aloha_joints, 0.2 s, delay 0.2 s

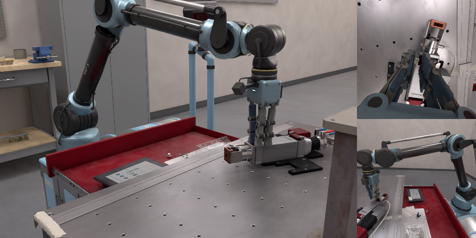R joints -101 34 102 0 91 -55, 107 794 88, -1 -1 -100, -42 -91 2, 19. Camera 843 1288 384, -64 -72 -27, -74 67 -1
[-1.757, 0.594, 1.779, -0.001, 1.584, -0.952, 0.16]

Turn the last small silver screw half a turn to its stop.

[-1.760, 0.591, 1.782, -0.008, 1.580, -0.948, 0.00]
